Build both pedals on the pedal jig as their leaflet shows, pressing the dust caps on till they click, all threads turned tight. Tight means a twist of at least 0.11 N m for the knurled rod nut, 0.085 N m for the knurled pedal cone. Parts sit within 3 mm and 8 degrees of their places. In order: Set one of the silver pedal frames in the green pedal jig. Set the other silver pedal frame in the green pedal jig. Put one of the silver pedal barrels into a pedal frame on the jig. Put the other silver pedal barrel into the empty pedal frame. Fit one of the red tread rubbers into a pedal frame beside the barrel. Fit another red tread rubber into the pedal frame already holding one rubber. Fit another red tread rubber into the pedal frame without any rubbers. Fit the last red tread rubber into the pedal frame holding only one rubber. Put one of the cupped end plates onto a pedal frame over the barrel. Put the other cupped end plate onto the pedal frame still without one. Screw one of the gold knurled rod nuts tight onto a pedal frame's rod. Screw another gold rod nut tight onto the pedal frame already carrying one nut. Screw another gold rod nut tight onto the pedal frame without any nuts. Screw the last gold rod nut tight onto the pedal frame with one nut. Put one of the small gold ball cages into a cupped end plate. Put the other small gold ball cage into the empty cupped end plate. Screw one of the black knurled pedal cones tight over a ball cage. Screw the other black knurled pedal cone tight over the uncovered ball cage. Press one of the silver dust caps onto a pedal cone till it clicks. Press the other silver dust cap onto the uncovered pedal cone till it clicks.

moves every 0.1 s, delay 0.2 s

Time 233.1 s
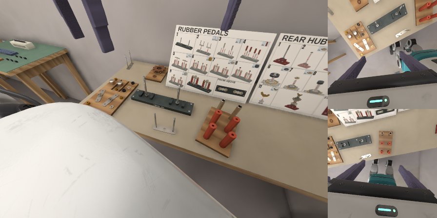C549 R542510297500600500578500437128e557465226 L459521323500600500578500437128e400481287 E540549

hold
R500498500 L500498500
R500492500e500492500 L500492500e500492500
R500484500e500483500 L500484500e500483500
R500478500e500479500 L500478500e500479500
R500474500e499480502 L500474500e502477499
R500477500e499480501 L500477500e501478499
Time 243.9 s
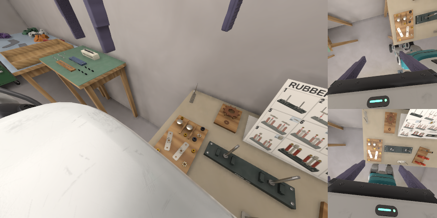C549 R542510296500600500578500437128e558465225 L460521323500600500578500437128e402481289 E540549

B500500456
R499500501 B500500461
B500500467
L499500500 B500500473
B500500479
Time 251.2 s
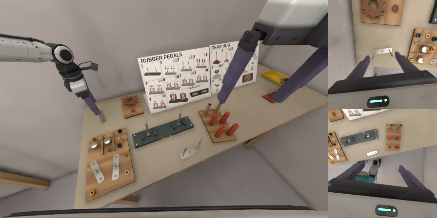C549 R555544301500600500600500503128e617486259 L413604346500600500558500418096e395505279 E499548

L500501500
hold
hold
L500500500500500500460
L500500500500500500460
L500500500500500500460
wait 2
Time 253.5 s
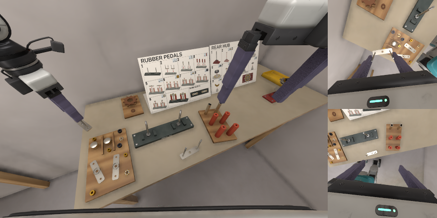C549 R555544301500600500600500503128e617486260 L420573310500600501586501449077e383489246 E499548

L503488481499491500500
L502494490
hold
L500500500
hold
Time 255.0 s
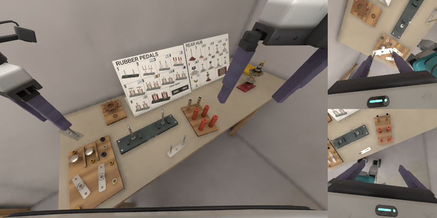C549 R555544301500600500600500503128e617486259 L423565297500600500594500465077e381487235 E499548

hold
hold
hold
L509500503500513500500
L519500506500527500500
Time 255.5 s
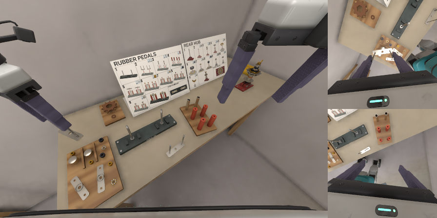C549 R555544301500600500600500503128e617486260 L423565296500600500594500465077e381487234 E499548

L528500509500539500500
L533500510500546500500
L535500510500549500500
L535500510501550499500
L535500511501550499500
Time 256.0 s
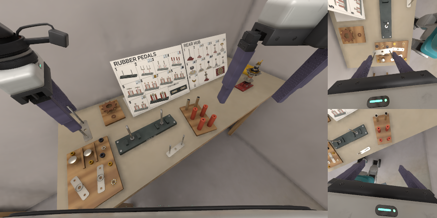C549 R555544301500600500600500503128e617486260 L436565301499600499553500415077e386484245 E499548

L534501511500550499500e513507532
L533501510500550500500e512511533
L532502510500549499500
L529503509500548499500
L525504508501545499500
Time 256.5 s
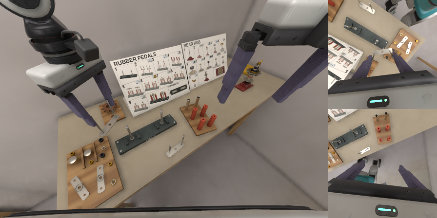C549 R555544301500600500600500503128e617486259 L455565307499600499460499409077e394486262 E499548

L518506505501530499500
L510507503500515499500
L504506501500506500500
L501504500
hold
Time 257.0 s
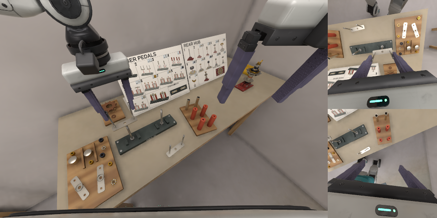C549 R555544301500600500600500503128e617486260 L465569310500600500416500446077e401488272 E499548

L500501500
hold
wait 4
L499500499
hold
hold
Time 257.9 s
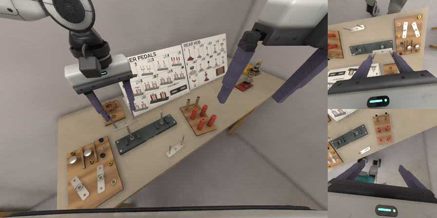C549 R555544301500600500600500503128e617486260 L466570310500600500416500446077e402489273 E499548

hold
L500501500
L499504500
L499506500
L500507500
L500510500
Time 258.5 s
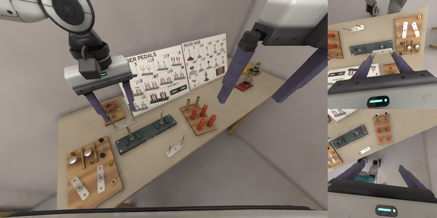C549 R555544301500600500600500503128e617486260 L465570310500600500416500446077e401489273 E499548

L500514500501500500500
L499520499
L500525500
L499528499
L499528499
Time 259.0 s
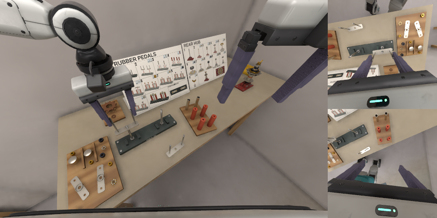C549 R555544301500600500600500503128e617486260 L465579310500600501416501446077e401492276 E499548

L499528500
L499527500
L500521499e502512509
L500515499
L499509500
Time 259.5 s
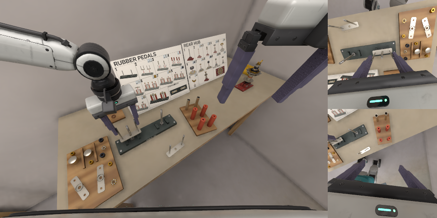C549 R555544301500600500600500503128e617486260 L465593310501600501416501446077e402496279 E499548

L499505500
hold
hold
R500500500500500500468 L500501499499500500515
hold
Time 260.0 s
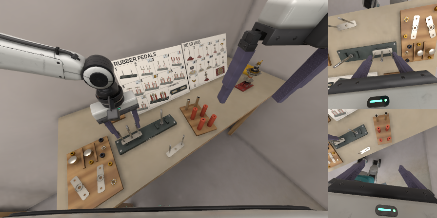C549 R555544301500600500600500503128e617486260 L465598310500600501416501446077e402499282 E499548

hold
hold
hold
hold
R498502500500499500500 L500498500
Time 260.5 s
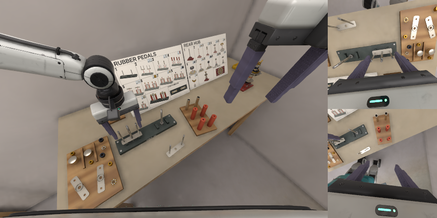C549 R555544301500600500600500503096e617486260 L465598310500600500416500446092e403499282 E499548

R491510500500495500500 L500487500
R481520500500490500500 L499475501
R470531500500487500500 L493467501
R462540500500484500500e477497526 L484465500
R459544500500483500500e472498530 L468466499
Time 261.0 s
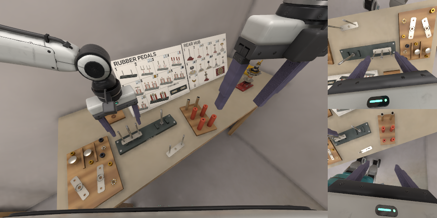C549 R549550301500600500599500513096e615486263 L464591310500600500416500446092e402497280 E499548

R459545499500483500500e469502533 L453469498
R460546499500483501500e467506533 L445475498
R461547500501483501500 L442480498500500501500
R465545501501484501500 L440484498e468521464
R471542500500485501500 L440486499e473524468
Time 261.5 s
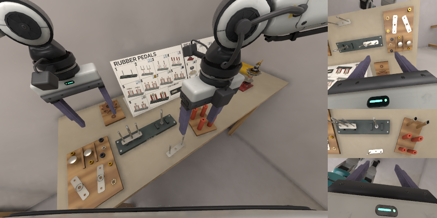C549 R527576300501600499590500544096e598487280 L442574309501600501416501446092e386497263 E499548

R482534500500490501500 L442490499
R492524501501496501500 L447493498
R497513501 L460497499
R500505500 L473501500
R500501500500500500500 L485502500
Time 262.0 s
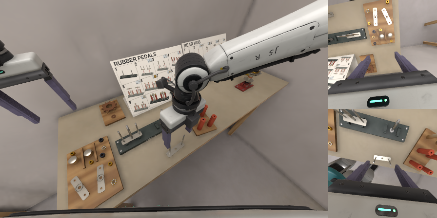C549 R516594300500600500580500560096e584494292 L412568307501600501416501446092e372509244 E499548

hold
hold
hold
L500500501
R501501501
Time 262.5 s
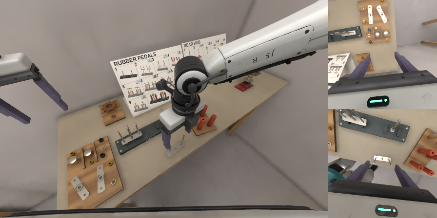C549 R515595300500600500580500561096e583495293 L406568307500600500416500446092e370512242 E499548

R501504500
R500509500
R500519500
R500526500e492509507
R500521500e493506505
